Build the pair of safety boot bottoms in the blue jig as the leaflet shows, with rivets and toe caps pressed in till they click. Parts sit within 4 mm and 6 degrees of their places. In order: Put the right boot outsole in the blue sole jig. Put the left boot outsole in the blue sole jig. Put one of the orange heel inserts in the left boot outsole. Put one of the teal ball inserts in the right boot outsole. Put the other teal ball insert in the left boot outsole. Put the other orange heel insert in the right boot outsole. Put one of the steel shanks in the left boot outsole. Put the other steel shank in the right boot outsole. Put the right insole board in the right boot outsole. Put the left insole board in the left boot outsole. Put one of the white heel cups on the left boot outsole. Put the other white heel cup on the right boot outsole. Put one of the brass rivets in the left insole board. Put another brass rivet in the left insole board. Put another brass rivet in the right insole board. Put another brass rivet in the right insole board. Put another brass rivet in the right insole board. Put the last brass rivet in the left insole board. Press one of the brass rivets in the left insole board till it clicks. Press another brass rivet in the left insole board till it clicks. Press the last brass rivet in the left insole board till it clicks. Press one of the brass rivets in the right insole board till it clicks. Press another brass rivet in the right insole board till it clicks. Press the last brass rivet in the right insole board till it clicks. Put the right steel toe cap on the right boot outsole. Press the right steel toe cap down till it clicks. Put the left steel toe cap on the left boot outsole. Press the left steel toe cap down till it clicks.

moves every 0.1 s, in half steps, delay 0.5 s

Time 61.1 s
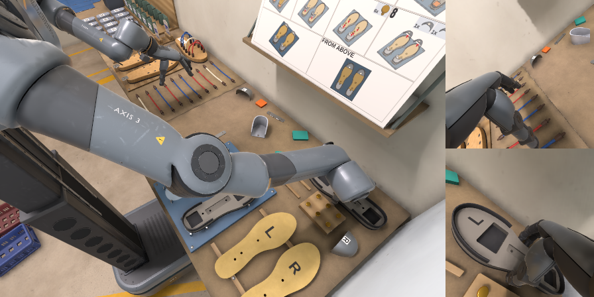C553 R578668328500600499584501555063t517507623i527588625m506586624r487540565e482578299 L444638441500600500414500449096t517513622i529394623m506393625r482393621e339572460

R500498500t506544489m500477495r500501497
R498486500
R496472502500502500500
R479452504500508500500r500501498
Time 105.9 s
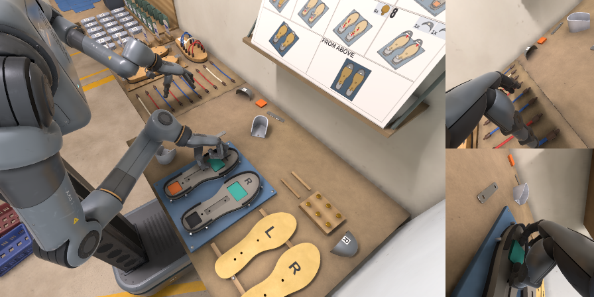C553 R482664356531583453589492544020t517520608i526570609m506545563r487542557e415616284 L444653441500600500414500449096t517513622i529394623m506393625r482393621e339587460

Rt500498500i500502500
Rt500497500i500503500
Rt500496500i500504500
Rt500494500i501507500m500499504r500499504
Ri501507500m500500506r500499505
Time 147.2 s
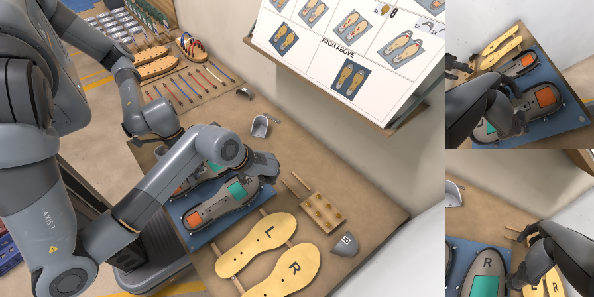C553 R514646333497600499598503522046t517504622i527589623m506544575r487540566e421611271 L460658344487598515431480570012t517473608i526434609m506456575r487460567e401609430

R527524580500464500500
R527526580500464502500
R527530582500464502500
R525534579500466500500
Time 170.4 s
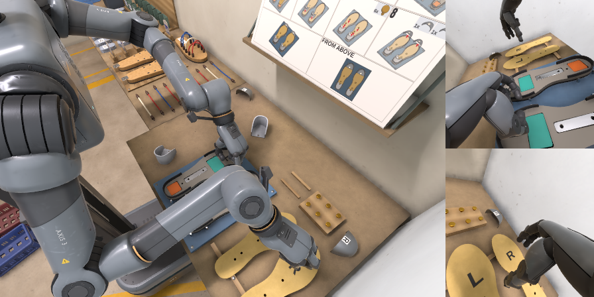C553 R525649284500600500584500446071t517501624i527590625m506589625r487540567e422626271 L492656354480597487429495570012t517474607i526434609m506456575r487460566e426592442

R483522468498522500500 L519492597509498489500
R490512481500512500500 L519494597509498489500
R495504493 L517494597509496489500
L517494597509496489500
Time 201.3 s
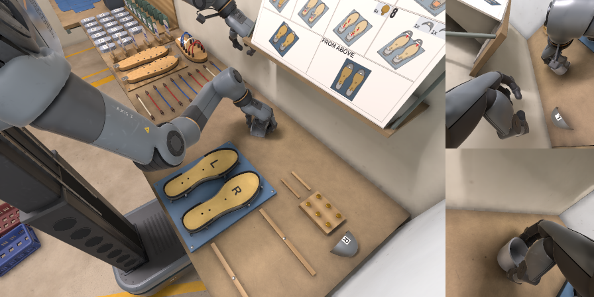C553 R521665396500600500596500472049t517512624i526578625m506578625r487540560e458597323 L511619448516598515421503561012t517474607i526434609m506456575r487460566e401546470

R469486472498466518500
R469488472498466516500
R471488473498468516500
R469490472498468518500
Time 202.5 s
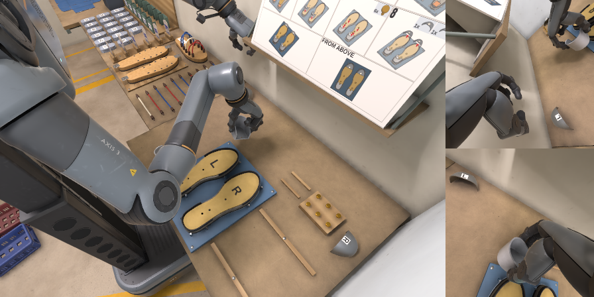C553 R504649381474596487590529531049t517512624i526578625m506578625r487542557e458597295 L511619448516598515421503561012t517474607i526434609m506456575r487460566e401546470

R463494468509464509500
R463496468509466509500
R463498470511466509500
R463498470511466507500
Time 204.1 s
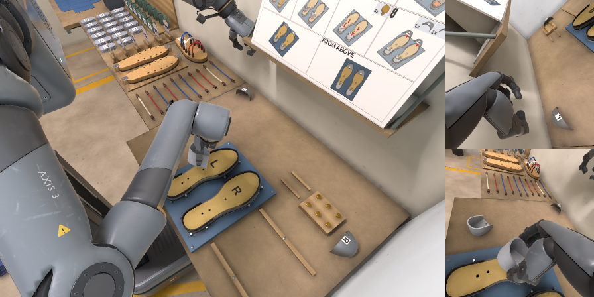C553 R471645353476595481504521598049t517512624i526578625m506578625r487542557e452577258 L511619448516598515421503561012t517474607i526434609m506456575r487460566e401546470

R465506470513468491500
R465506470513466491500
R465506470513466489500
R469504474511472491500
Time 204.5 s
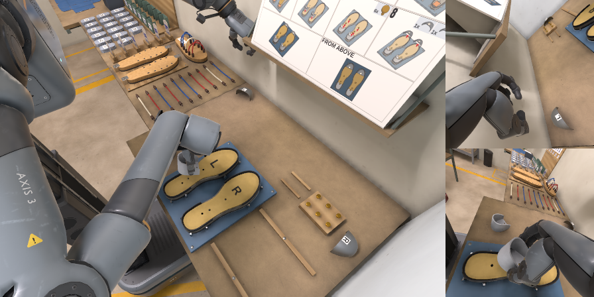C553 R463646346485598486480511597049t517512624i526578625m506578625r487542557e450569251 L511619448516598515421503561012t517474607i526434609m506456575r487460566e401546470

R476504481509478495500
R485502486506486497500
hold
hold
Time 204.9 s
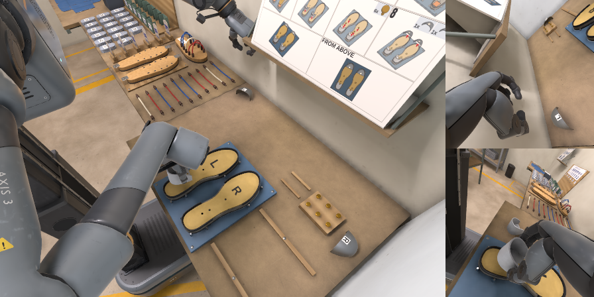C553 R456648340495600493456504590049t517512624i526578625m506578625r487542557e449561246 L511619448516598515421503561012t517474607i526434609m506456575r487460566e401546470

hold
R500510502
R500522504
R500532502502502502500
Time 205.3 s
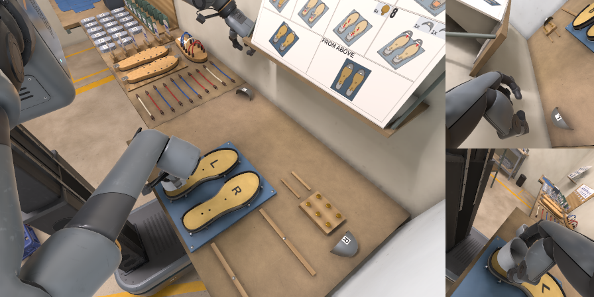C553 R452648336500600499444501583049t517512624i526578625m506578625r487542557e449556244 L511619448516598516421503561012t517474607i526434609m506456575r487460566e401546470

R500534502
R498526500
R498516500
hold
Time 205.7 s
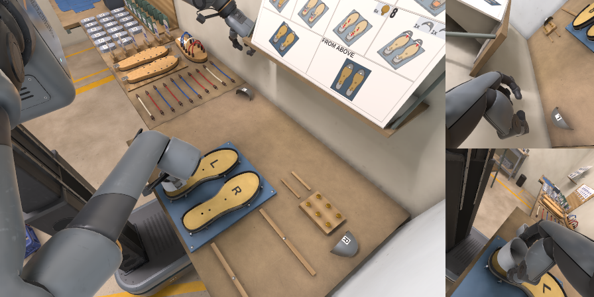C553 R452650336500600499444501583049t517512624i526578625m506578625r487542557e449556244 L511619448516598516421503561012t517474607i526434609m506456575r487460566e401546470

Rt500511499m500494498r500501499
hold
hold
Rt500506500i500497500m500497500
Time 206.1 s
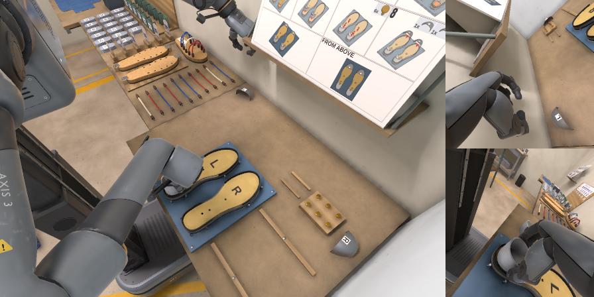C553 R451656336499600500445499583049t517512624i526578625m506578625r487542557e448561246 L511619448516598516421503561012t517474607i526434609m506456575r487460566e401546470

Rt501500500i500501500m500500501r500499501
Rt500499500m500501500
Rt500499500i500502500m500501500
Rt500498500i500502500m500502500
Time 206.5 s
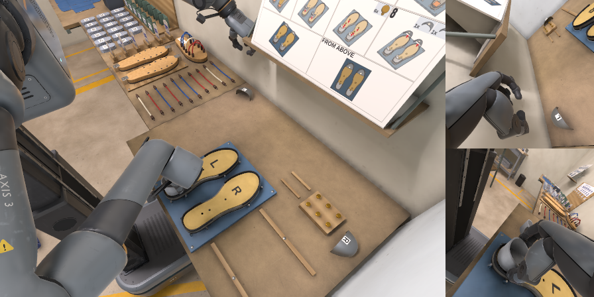C553 R451657336499600500445500583049t516512624i526578625m506578624r486543556e447562246 L511619448516598516421503561012t517474607i526434609m506456575r487460566e401546470

Rt500497500i500503500m500503500
Rt500492500i501509500m500510500r500499503
Rt500494500i501509500r500499505
Rr500499505
Rr500500506
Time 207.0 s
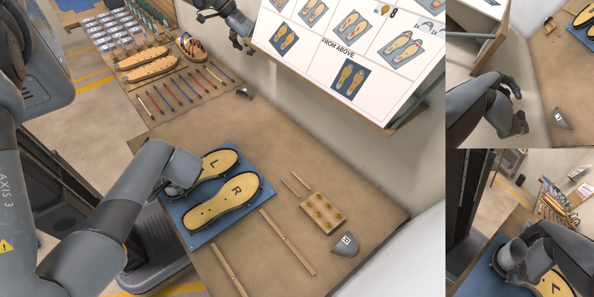C553 R451657336499600500445499583053t517510624i527580625m506580625r487542557e447562246 L511619448516598516421503561012t517474607i526434609m506456575r487460566e401546470

Rr500500505
hold
hold
R500490500i500501500m500501500
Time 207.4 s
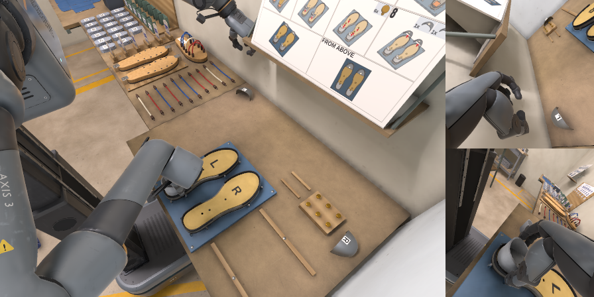C553 R451657336499600500445499583068t517504624i527588625m506589625r487541561e447562246 L511619448516598516421503561012t517474607i526434609m506456575r487460566e401546470

R500478502
R506462515500496500500
R514452534500490500500
R524468559500482500500
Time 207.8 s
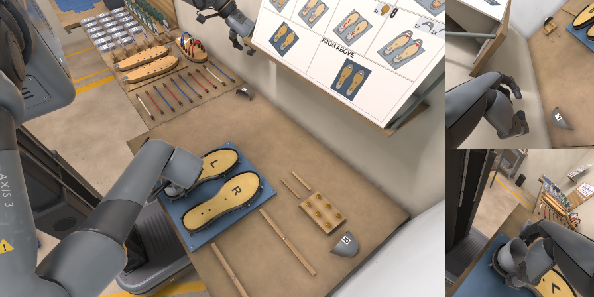C553 R451657336499600500445499583070t516503624i527590625m506590625r487541566e447562246 L511619448516598516421503561012t517474607i526434609m506456575r487460566e401546470

R529492580500476500500
R528506588500474500500
R518510589500472500500
R497510582498468500500
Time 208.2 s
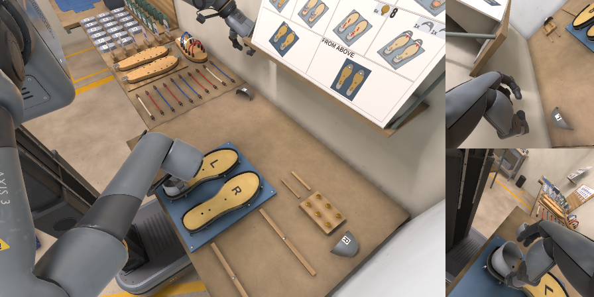C553 R452651339499600500443500582071t517503624i528590625m506591625r487541566e449559245 L511619448516598516421503561012t517474607i526434609m506456575r487460566e401546470

R478512574500468498500
R457512562500468498500
R440512550500468500500
R433512537500472500500
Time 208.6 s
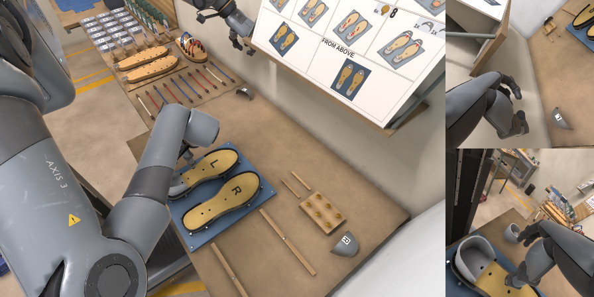C553 R458649356499600500429499571071t517503624i528590625m506591625r487541566e458571257 L511619448516598516421503561012t517474607i526434609m506456575r487460566e401546470

R435510525500476500500
R450506515500482500500
R469504509502490500500
R485502504502496500500
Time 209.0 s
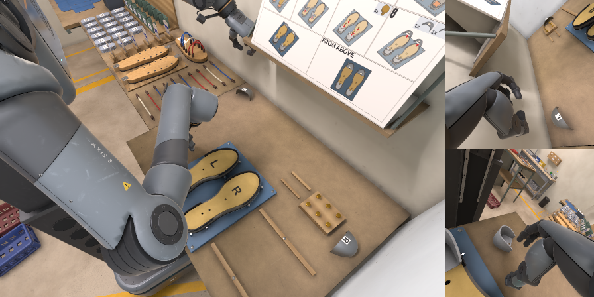C553 R452652371500600499414500551071t517503624i528590625m506591625r487541566e465583275 L511619448516598516420503561012t517474607i526434609m506456575r487460566e401546470

hold
hold
hold
R498506496
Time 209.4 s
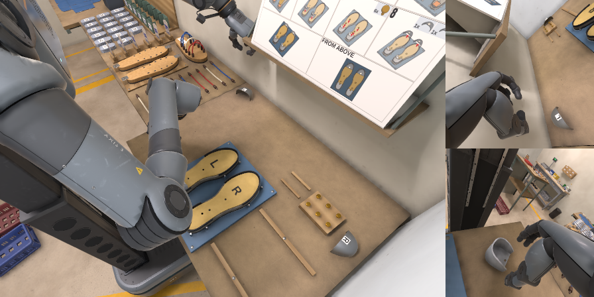C553 R439654376500600499407501536071t517503624i528590625m506591625r487541566e466588285 L511619448516598516421503561012t517474607i526434609m506456575r487460566e401546470

R495514489e489504493
R492524481500498500500e485504488
R491530477
R494534481
R497532492498500500500
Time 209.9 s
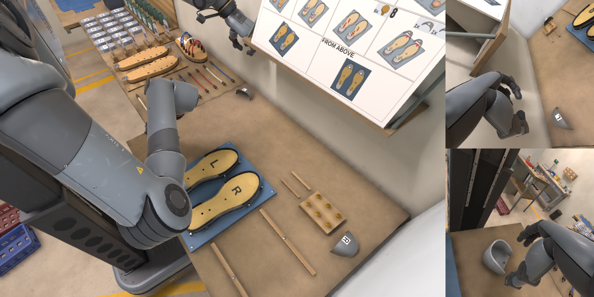C553 R438654377500600500406500535071t517503624i528590625m506591625r487541566e465589285 L511619448516598516421503561012t517474607i526434609m506456575r487460566e401546470

R498526498
R500518500
R500510500
hold
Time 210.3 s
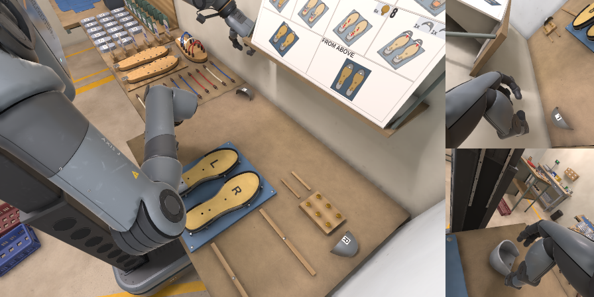C553 R437658374500600499406500534071t517503624i528590625m506591625r487541566e463589283 L511619448516598515421503561012t517474607i526434609m506456575r487460566e401546470

hold
hold
Rt500505500i500495500m500495500
hold
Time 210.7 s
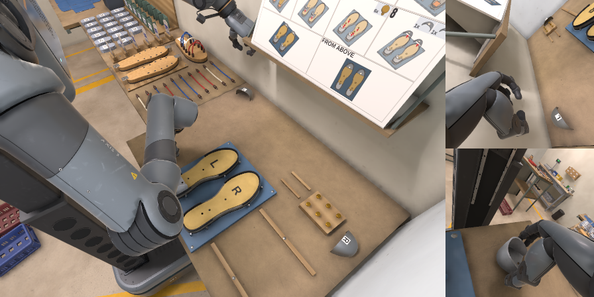C553 R436665372500600499406500534071t517503624i528590625m506591625r487541566e462590284 L511619448516598515421503561012t517474607i526434609m506456575r487460566e401546470

Ri500495500m500495500
Rt500504500i500495500m500495500
Rt500504500i500495500m500495500
Rt500504500i500495500m500495500
Rt500504500i500495500m500494500
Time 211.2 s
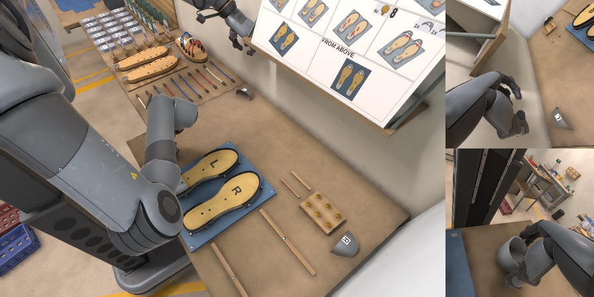C553 R436665372500600499406501534069t517504624i527589625m506590625r487541566e462591284 L511619448516598516421503561012t517474607i526434609m506456575r487460566e401546470

Rt500504500i500495500m500494500
Rt500499500i500499500m500499500
Rt500504500i500499500m500499499
Rt501509500i500498500m500497499r500500498
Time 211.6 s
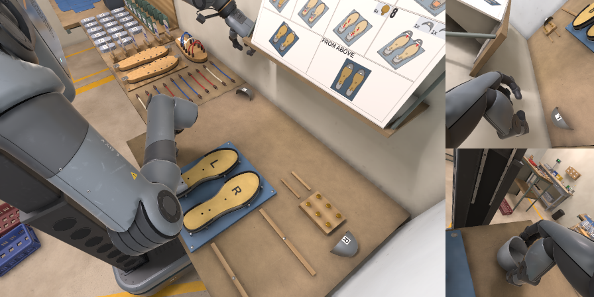C553 R436665372500600499406501534057t517509624i527583625m506583625r487541566e462591284 L511619448516598516421503561012t517474607i526434609m506456575r487460566e401546470

Rt501512499i500496500m500495499r500500497
Rm500495499
Rt500511499i500494499m500493499r500500497
Ri499493499r500500497
hold
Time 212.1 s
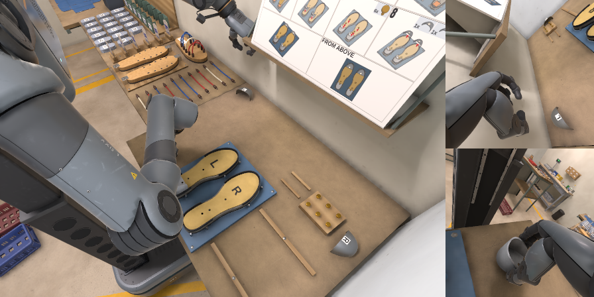C553 R436665372500600499406501534052t517510624i526579625m506579625r487541566e462591284 L511619448516598516421503561012t517474607i526434609m506456575r487460566e401546470

Rt501511499r500500497
R500492498
R502480496
R517470490500504500500r500501497
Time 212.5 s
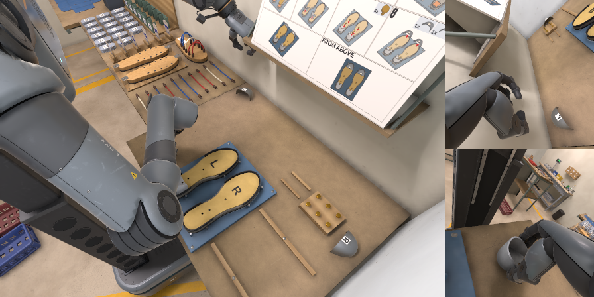C553 R437665372500600499406501534049t517513624i526579625m506579625r487541563e462591284 L511619448516598516421503561012t517474607i526434609m506456575r487460566e401546470

R541462478500510500500
R564458465500516500500
R577460456500520500500
R580466449500522500500
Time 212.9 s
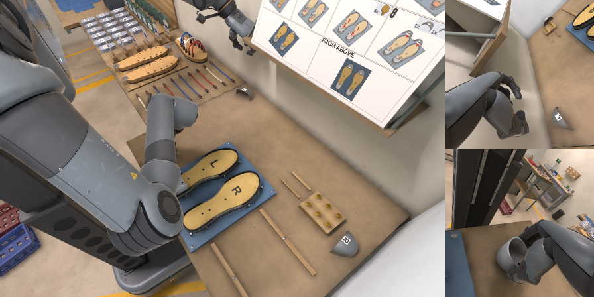C553 R437664372500600499406500534049t517512624i526578625m506578625r487541559e462590283 L511619448516598515421503561012t517474607i526434609m506456575r487460566e401546470

R577470440500524500500
R570474431500524500500
R559478422500524500500
R546484413500526500500
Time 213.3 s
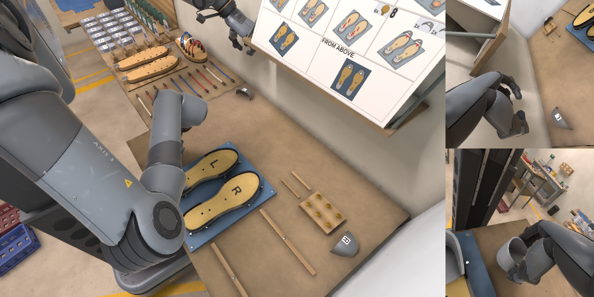C553 R445656367500600499409501541049t517512624i526578625m506578625r487542557e464585276 L511619448516598515421503561012t517474607i526434609m506456575r487460566e401546470

R535490405500526500500
R521496402500524500500
R507502400500522500500
R499506403500522500500
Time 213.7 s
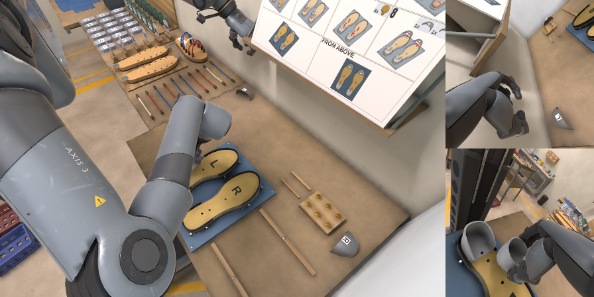C553 R463649352500600499419500559049t517512624i526578625m506578625r487542557e465572263 L511619448516598515421503561012t517474607i526434609m506456575r487460566e401546470

R494508409498520500500
R494508425498516502500
R498506449500510502500
R499502472500506500500
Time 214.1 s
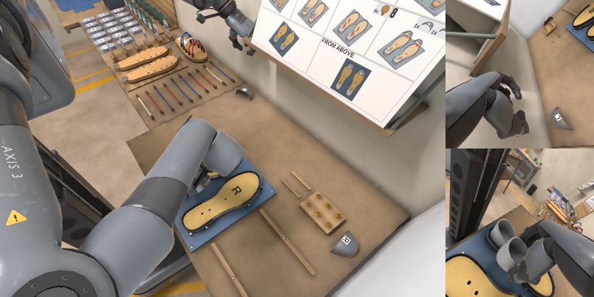C553 R470647334500600500430500572049t517512624i526578625m506578625r487542557e460554249 L511619448516598515421503561012t517474607i526434609m506456575r487460566e401546470

hold
R500500500
hold
hold
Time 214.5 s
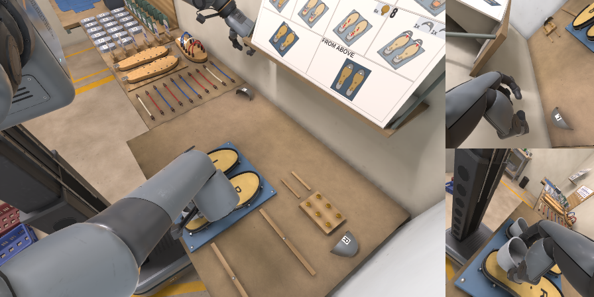C553 R469648313500600499442500582049t517512624i526578625m506578625r487542557e456536243 L511619448516598515421503561012t517474607i526434609m506456575r487460566e401546470

R500510500
R502520502
R502528504500500502500
R500532504
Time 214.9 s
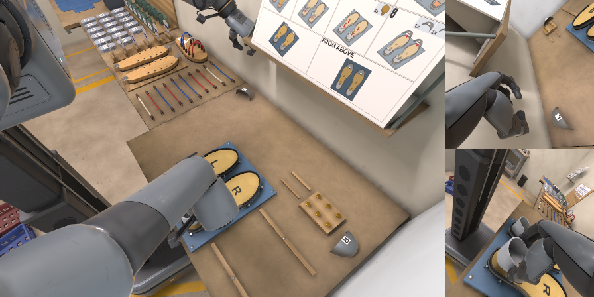C553 R469648311500600499444500583049t517512624i526578625m506578625r487542557e456533243 L511619448516598516421503561012t517474607i526434609m506456575r487460566e401546470

R500524500
R498514498
hold
hold
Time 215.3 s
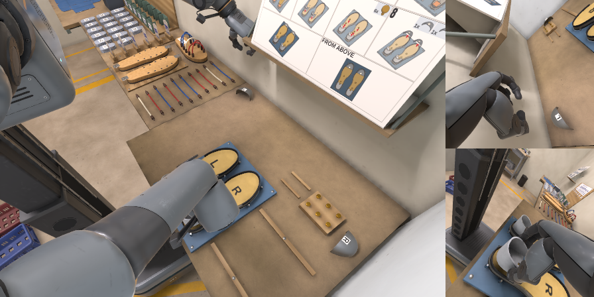C553 R469651311500600499444500583049t517512624i526578625m506578625r487542557e455537243 L511619448516598516421503561012t517474607i526434609m506456575r487460566e401546470

hold
hold
Rt501508499i500496500m500496499r500501500
Rt500503500i500499500m500498500
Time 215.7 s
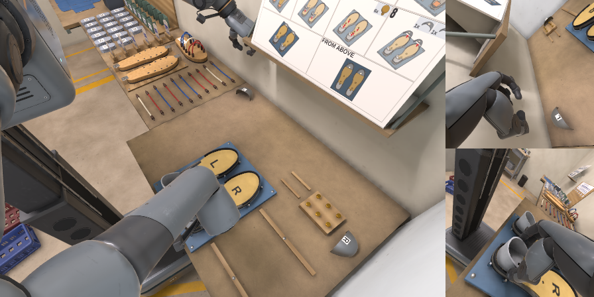C553 R469656311499600499444500583049t517512624i526578625m506578625r487542557e453543243 L511619448516598516421503561012t517474607i526434609m506456575r487460566e401546470

R498500500t500499500i500501500m500501500r500499500
Rt500499500i500501500m500501500r500499500
Rt500499500i500502500m500502500
Rt500498500i500502500m500502500
Rt500495500i501506500m500507500r500500502
Rt500492500i501509500m500510500r500499505
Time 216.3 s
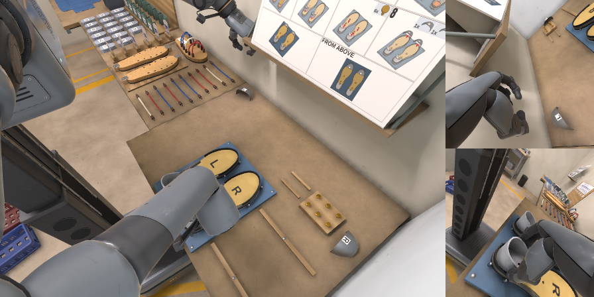C553 R469656311499600499444500583050t517512624i526578625m506579625r486543557e453543243 L511619448516598516421503561012t517474607i526434609m506456575r487460566e401546470

Rt500495500m500508500r500499505
Rr500499506
Rr500500505
Rr500500504
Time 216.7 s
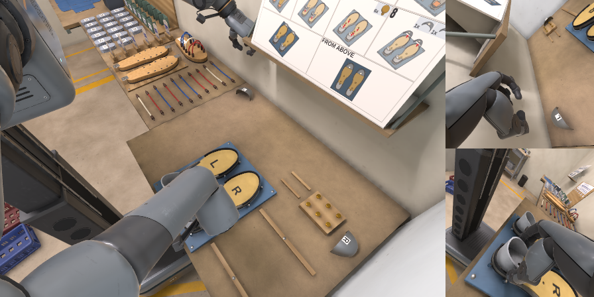C553 R469656311499600499444500583054t516510624i527581625m506581625r487542557e453543243 L511619448516598516421503561012t517474607i526434609m506456575r487460566e401546470

hold
hold
R500490500
R500480500
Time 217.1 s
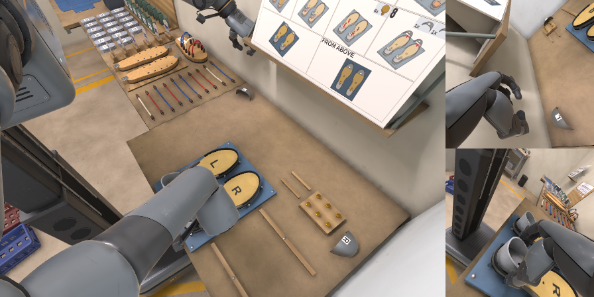C553 R469656311499600499444500583069t516504624i527589625m506590625r487541562e453543243 L511619448516598516421503561012t517474607i526434609m506456575r487460566e401546470

R500466500
R500456500
R498460500
R498474500
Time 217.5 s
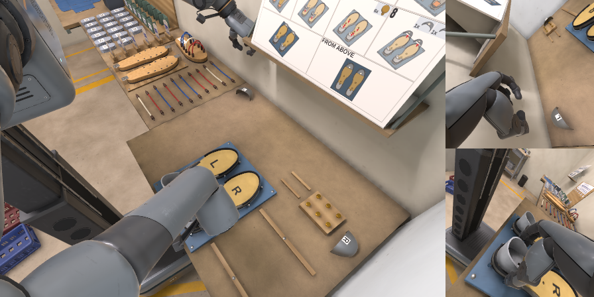C553 R469656311499600499444500583070t516503624i527589625m506590625r487540566e453543243 L511619448516598516421503561012t517474607i526434609m506456575r487460566e401546470

R500488500
hold
hold
hold
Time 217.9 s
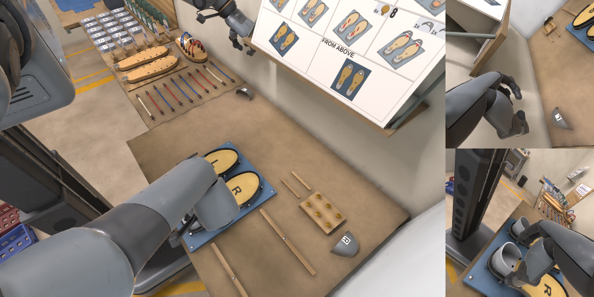C553 R469648311499600499444500583070t516503624i527589625m506590625r487540566e455535243 L511619448516598516421503561012t517474607i526434609m506456575r487460566e401546470

Rt500498500i500503500m500494498
Rt501493500i501508500m500479491
Rt500488500i501512500m500460472
Rt500487498i501512499m500462457
Rt501491498
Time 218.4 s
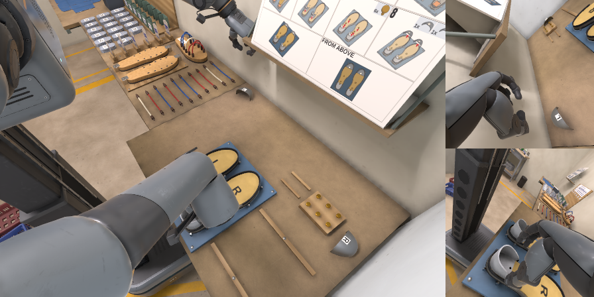C553 R469646311499600499444500583070t516503624i527589625m506590625r487540566e456531244 L511619448516598516421503561012t517474607i526434609m506456575r487460566e401546470

hold
Rt500498500m500498493
Rt500499500m500500495
Rm500500496
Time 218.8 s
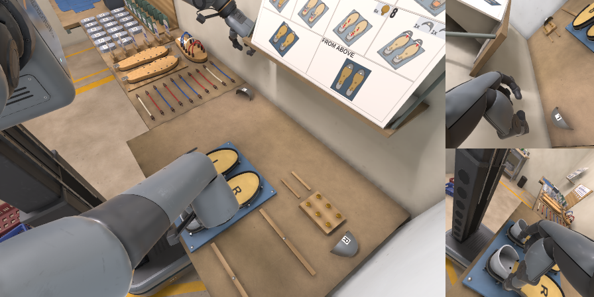C553 R469646311499600499444500583068t516494624i529601625m506557606r487540566e456531244 L511619448516598516421503561012t517474607i526434609m506456575r487460566e401546470

hold
hold
R512500499500506500500t500502501i500498501
R528502501500514500500t500508502i499492501
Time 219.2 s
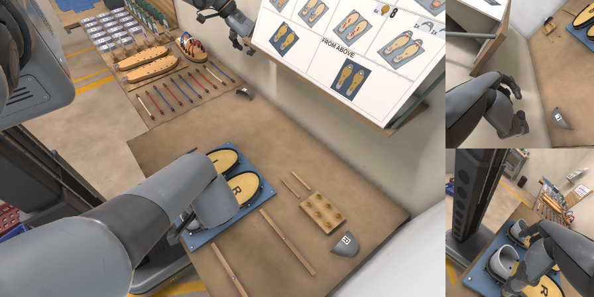C553 R469646311499600499444500583070t517487622i529605624m506544578r487540566e456531244 L511619448516598516421503561012t517474607i526434609m506456575r487460566e401546470

R552506504500524500500t500512502i499489501
R572508504500532500500t500513501i499488500
R580508503500536500500i499489494
R584508503500536498500i499489489
R584508505500536498500i499488485
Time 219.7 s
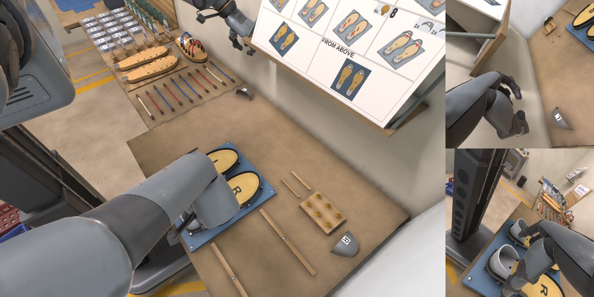C553 R470646311499600499445500584070t517488622i529605624m506544575r487540566e456531244 L511619448516598516421503561012t517474607i526434609m506456575r487460566e401546470

R582506505500538498500t499501496i499490490
R584506503500538498500t500506491i499490495
R584508503500538500500t500511484i499490498
R584508505498538500500t500510486i499492499
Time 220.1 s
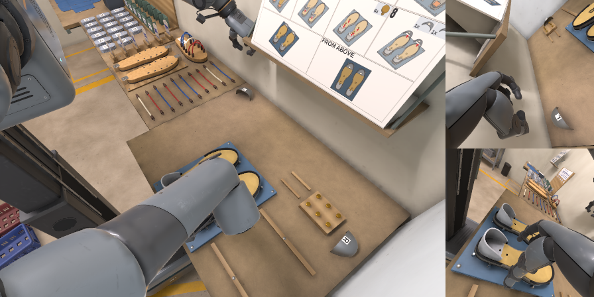C553 R484647311498600499465500594048t517501625i527589624m506544575r487540566e456536243 L511619448516598516421503561012t517474607i526434609m506456575r487460566e401546470

R584508505498538498500t500509492i500495500
R584508503500538498500t500510497i500496500
R582508503500536498500t500512499e524522521
R582506505498536498500t500505500i500499500
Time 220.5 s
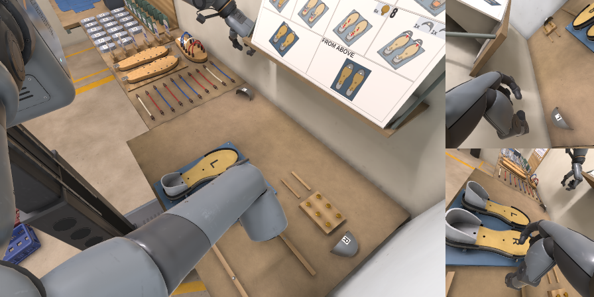C553 R503649312499600500493500600036t517506621i526574610m506544575r487540566e457543245 L511619448516598516421503561012t517474607i526434609m506456575r487460566e401546470

R584506505498538498500t500499500i500496499m500500499r500500499
R584508503500538498500t500499500i500499500m500499500r500500501
R582510503500536498500t500503500m500500501
R578516503498536498500m500500501r500500501
